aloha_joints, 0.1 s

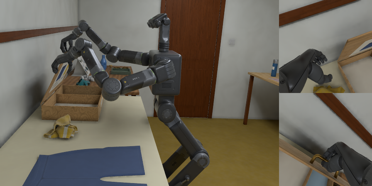R joints 90 27 -39 63 45 -95 17, 648 -271 1222, 5 0 -100, 100 0 5, 4, tips 15 38 124, 22 56 126, 4 56 125, -12 57 122, -27 53 109. L joints 71 24 -35 92 46 -88 49, 601 105 1158, 14 -38 -92, -99 -3 -14, 49, tips 15 -15 124, 21 -79 126, 4 -80 125, -12 -80 122, -27 -84 109. Torso joints 323. Base. Camera 277 1745 1447, -8 -97 -24, -100 7 5
[1.239, 0.425, -0.618, 1.611, 0.806, -1.530, 0.852, 0.51, 0.015, -0.015, 0.124, 0.021, -0.079, 0.126, 0.004, -0.080, 0.125, -0.012, -0.080, 0.122, -0.027, -0.084, 0.109, 1.578, 0.475, -0.685, 1.106, 0.792, -1.665, 0.302, 0.04, 0.015, 0.038, 0.124, 0.022, 0.056, 0.126, 0.004, 0.056, 0.125, -0.012, 0.057, 0.122, -0.027, 0.053, 0.109, 0.323, 0.000, 0.000, 0.000]

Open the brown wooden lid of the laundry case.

[1.142, 0.438, -0.555, 1.644, 0.807, -1.399, 0.878, 0.51, 0.015, -0.016, 0.124, 0.021, -0.077, 0.126, 0.004, -0.078, 0.125, -0.012, -0.078, 0.122, -0.027, -0.080, 0.109, 1.584, 0.474, -0.686, 1.108, 0.790, -1.671, 0.305, 0.00, 0.016, 0.062, 0.114, 0.020, 0.041, 0.120, 0.004, 0.049, 0.122, -0.011, 0.049, 0.118, -0.027, 0.053, 0.109, 0.324, 0.000, 0.000, 0.000]
